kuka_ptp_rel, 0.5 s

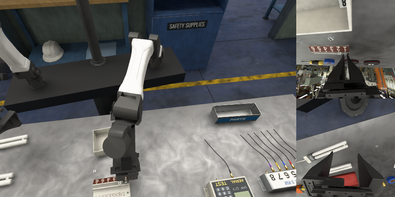R joints -5 13 91 75 89 22, 354 -308 123, 2 1 -100, 46 89 2, 75. L joints 26 53 55 31 98 19, 609 40 30, 63 -16 -76, 12 99 -11, 8. Camera 797 66 645, -62 16 -77, 25 97 0

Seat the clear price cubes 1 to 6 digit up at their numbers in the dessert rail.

L: PTP_REL {A1 -0.01, A2 0.39, A3 0.34, A4 -1.08, A5 -0.10, A6 -0.23}
L: GRIP(0.0)
